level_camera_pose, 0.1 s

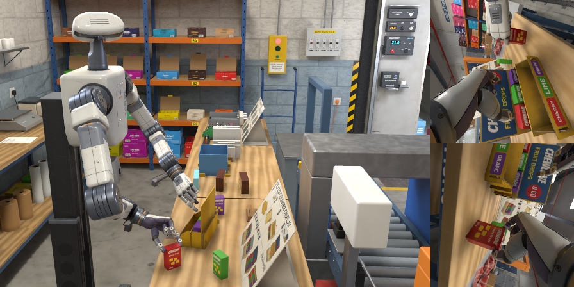R -153 808 1374, 48 53 -70, 83 0 56, 34, tips 16 13 124, 15 79 125, 6 45 62, -10 42 56, -22 41 51. L -77 755 1607, 66 75 -8, -1 11 99, 51, tips 15 -1 124, 15 -92 126, 6 -43 74, -10 -41 65, -21 -40 59. Base. Camera 890, 0 29 96, 100 -1 0
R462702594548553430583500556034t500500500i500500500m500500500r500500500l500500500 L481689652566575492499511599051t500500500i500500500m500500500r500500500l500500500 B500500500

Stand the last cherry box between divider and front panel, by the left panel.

R462702594548553430583500556019t501509499i500492499m500499500r499500501 L479688660560580502475517595052t500499500l500501501
